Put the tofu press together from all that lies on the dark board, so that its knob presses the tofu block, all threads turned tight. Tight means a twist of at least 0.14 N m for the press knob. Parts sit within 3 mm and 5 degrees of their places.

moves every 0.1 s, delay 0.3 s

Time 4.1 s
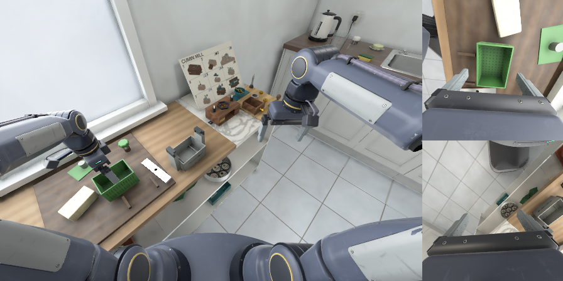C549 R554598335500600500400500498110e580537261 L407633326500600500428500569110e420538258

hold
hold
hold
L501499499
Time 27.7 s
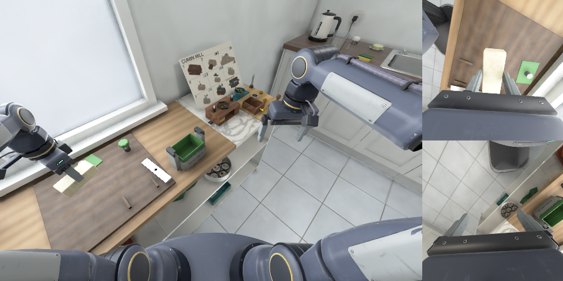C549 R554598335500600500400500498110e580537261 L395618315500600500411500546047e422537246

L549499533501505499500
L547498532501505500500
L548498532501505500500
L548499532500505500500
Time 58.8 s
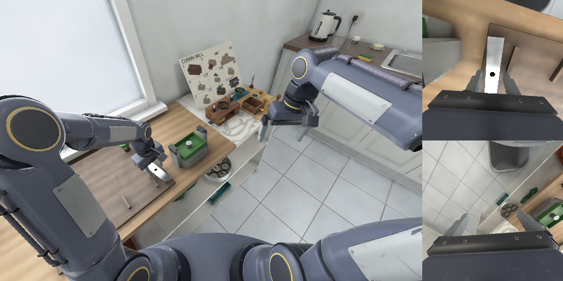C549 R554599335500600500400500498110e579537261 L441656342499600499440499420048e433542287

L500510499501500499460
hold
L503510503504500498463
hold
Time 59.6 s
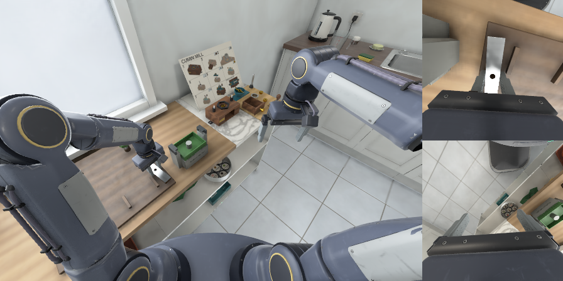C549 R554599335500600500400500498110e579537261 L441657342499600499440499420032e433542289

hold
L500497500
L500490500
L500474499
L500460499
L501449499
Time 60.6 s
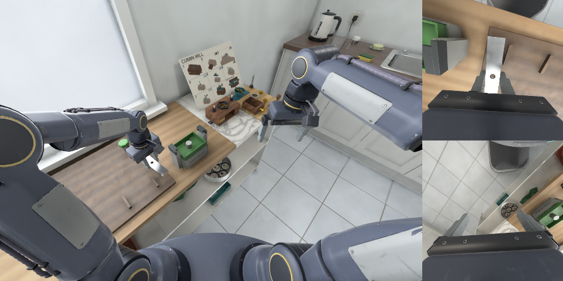C549 R554598335500600500400500498110e580537261 L441641341500600500440500420032e431539279

L513481505500483500500
L517488506500481500500
L520493506500480500500
L521496506500481500500
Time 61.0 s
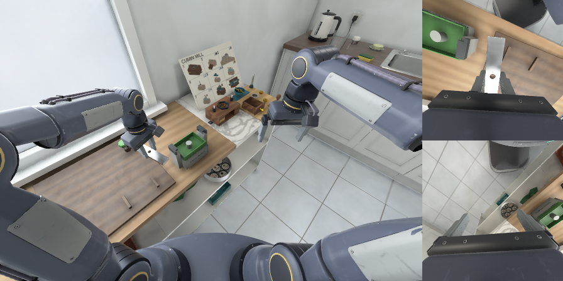C549 R554598335500600500400500498110e580537261 L444625343500600500453500412032e430537271

L521498506500481500500
L521499507500481500500
L521500507501481500500
L521500507501480500500
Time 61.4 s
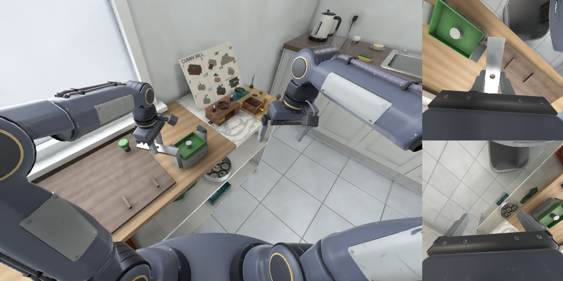C549 R554598335500600500400500498110e580537261 L453623346499600499482499402032e435537275

L520499507501480500500
L521499506500481500500
L521499506500481500500
L521499507500481500500
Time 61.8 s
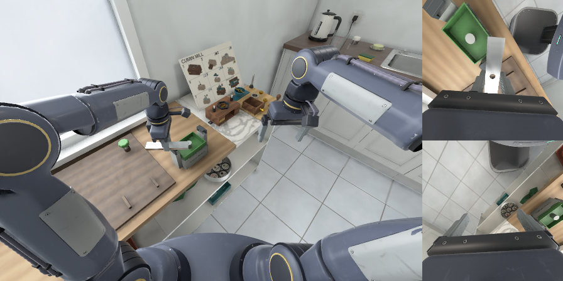C549 R554598335500600500400500498110e579537261 L461623349499600500510500401032e441537279

L521499507501481500500
L521499506501481500500
L521499507500480500500
L521500507500480499500
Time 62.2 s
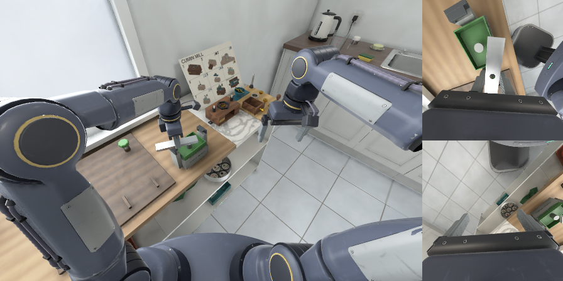C549 R554599335500600500400500498110e579537261 L469623352499600499534500406032e445538282

L521501507500481500500
L521504506501483500500
L519507506500486500500
L512508504500492500500
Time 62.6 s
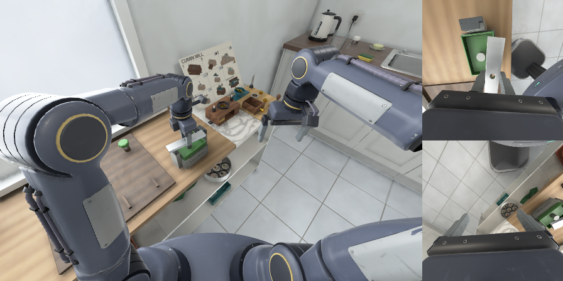C549 R554599335500600500400500498110e579537260 L479624356500600499561500421032e454539286

L506508501
hold
L500501499
hold
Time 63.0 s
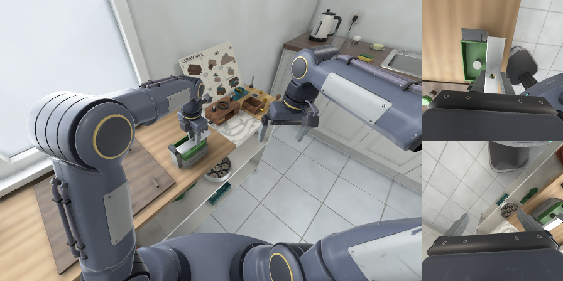C549 R554599335500600500400500498110e579537260 L485627358499600499571500430032e459541289

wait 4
L499504499500498499500
L498510499500497499500
L497514499501497500500
L497513499501497500500
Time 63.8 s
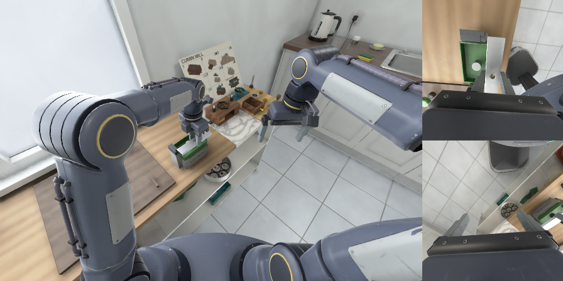C549 R554599335500600500400500498110e579537260 L485628358499600499571500430032e459541289

L497508501
L496503502
L498500503
L500499503
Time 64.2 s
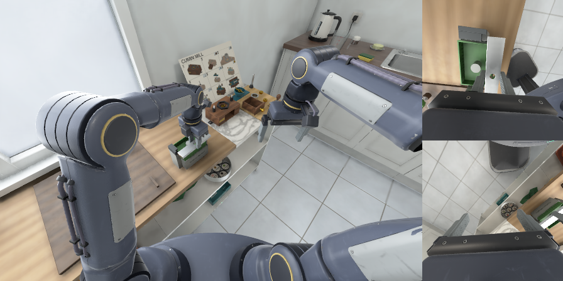C549 R554599335500600500400500498110e579537260 L484633358500600500574500433032e460542290

L500499503500502500500
L498499502500505500500
L498501501
L499503499
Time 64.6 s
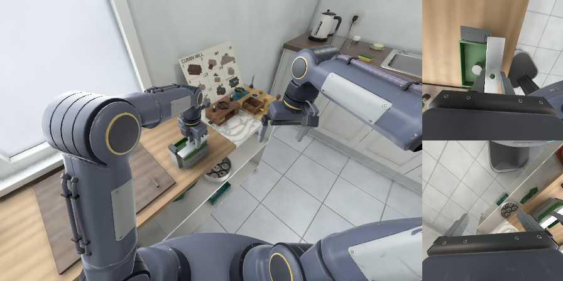C549 R554599335500600500400500498110e579537260 L484634359500600500574500433032e460543291

L499502499
L498501500
L496501502
L494501503
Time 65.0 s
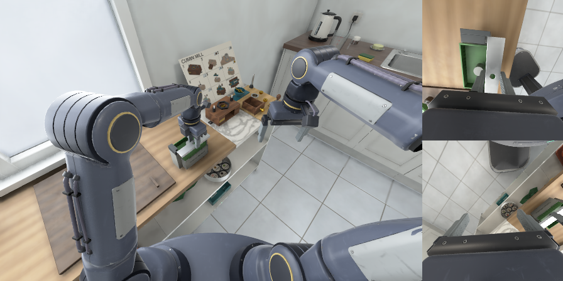C549 R554599335500600500400500498110e579537261 L483635360500600500571500430032e460543292

L493500505
L492500505
L491500506
L490500507
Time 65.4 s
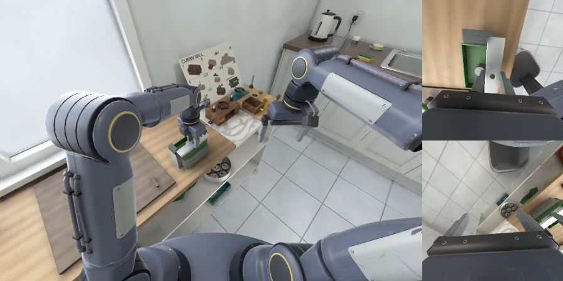C549 R554599335500600500400500498110e579537261 L482635361500600500571500430032e460543293

L491500508
L492500507
L494500504
L495500503
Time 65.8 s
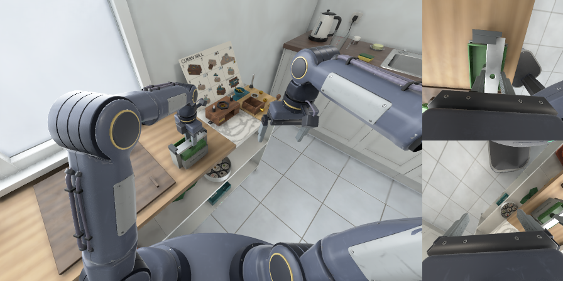C549 R554599335500600500400500498110e579537261 L479634364500600500571500430032e459544295

hold
hold
hold
L499500500501500500514
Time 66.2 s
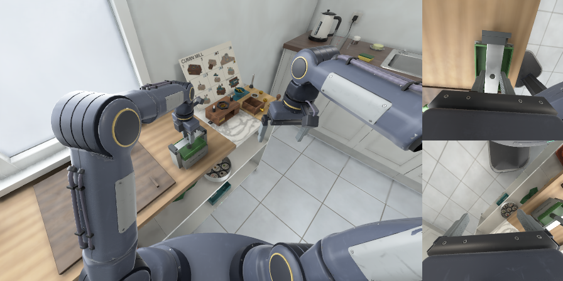C549 R554599335500600500400500498110e579537261 L476634366500600500571500430032e458545296

hold
hold
hold
hold
hold
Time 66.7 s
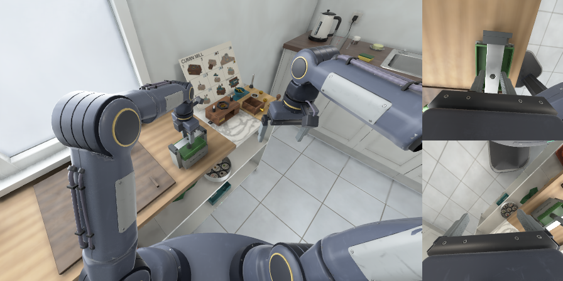C549 R554599335500600500400500498110e579537261 L476635366500600500571500430042e458545296

hold
hold
L499494499
L497488499
L490479499
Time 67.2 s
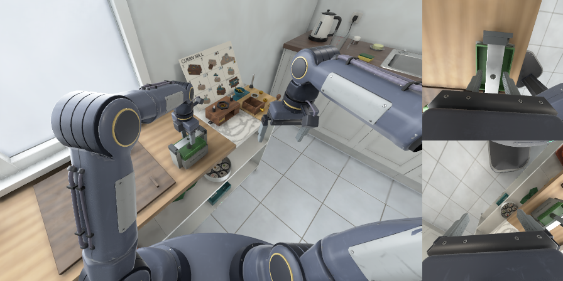C549 R554599335500600500400500498110e579537260 L476635366500600500571500430046e458545296

L481474500500500500514
L466478501
L453486502499501500500
L446494502
